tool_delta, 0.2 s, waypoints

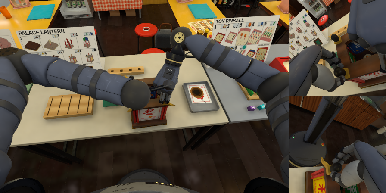R 89 469 312, 0 100 0, -42 0 -91, 18, tips 14 31 124, 23 63 125, 6 64 125, -10 43 56, -22 42 51. L -41 470 294, 0 100 0, 32 0 -95, 17, tips 14 -29 124, 24 -60 125, 6 -63 125, -10 -42 56, -22 -42 51. Base. Head 0 56. Camera 694, 0 83 56, 100 0 0

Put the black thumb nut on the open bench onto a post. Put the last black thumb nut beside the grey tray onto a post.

R500500505500500500485t501511497i499495498m500494498r500500500l500500500 L500501505500500500485t501488497i500506498m500506498r500501501l501501501 B500500500
